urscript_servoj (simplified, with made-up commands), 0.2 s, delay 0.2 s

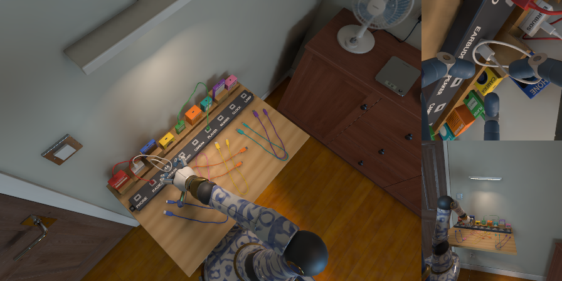R joints 115 13 113 133 -46 5 32, 530 -25 91, 74 5 -67, 66 8 74, 40, tips 0 -28 133, 25 14 133, -24 14 133. Torso joints 394. Base. Camera 236 71 1052, 26 -29 -92, -73 -68 0
servoj([2.0080, 0.2207, 1.9798, 2.3246, -0.7949, 0.0956, 0.5544])
rq_move(183)
set_thumb([0.000, -0.028, 0.133])
set_index([0.025, 0.014, 0.133])
set_middle([-0.024, 0.014, 0.133])
set_torso([0.394])
set_base([0.000, 0.000, 0.0000])

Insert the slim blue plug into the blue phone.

servoj([2.2706, 0.5212, 2.3665, 2.3891, -0.9001, 0.3926, 0.6232])
set_middle([-0.025, 0.014, 0.132])
